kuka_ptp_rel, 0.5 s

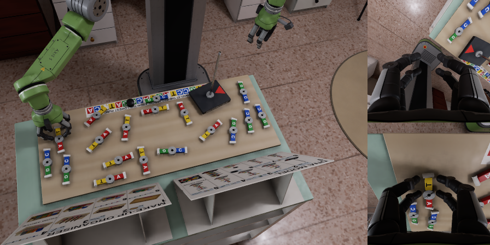R joints 48 41 5 28 157 86 14, 454 -597 32, 4 1 -100, -3 100 1, 32, tips 18 -24 147, 18 24 147, -18 24 147, -18 -24 147. L joints 2 -53 73 89 124 145 -114, 331 199 190, -4 -3 -100, 57 -82 0, 32, tips 18 24 146, 18 -24 146, -18 -24 146, -18 24 146. Torso joints 835. Base. Camera 1078 -366 1063, -46 19 -87, 27 96 6

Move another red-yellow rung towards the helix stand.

R: PTP_REL {A1 -0.03, A2 1.43, A3 -1.54, A4 -1.27, A5 0.69, A6 -1.75, A7 0.64}
R: GRIP(26.0)
R: SET_thumb({thumb_x -0.3, thumb_y 3.7, thumb_z -0.3})
R: SET_index({index_x 0.0, index_y -4.1, index_z -0.1})
R: SET_middle({middle_x 0.0, middle_y -4.6, middle_z 0.0})
R: SET_ring({ring_x 0.0, ring_y 3.9, ring_z -0.1})
L: PTP_REL {A1 -0.05, A2 0.00, A3 0.02, A4 -0.01, A5 -0.03, A6 0.02, A7 0.03}
L: GRIP(32.0)
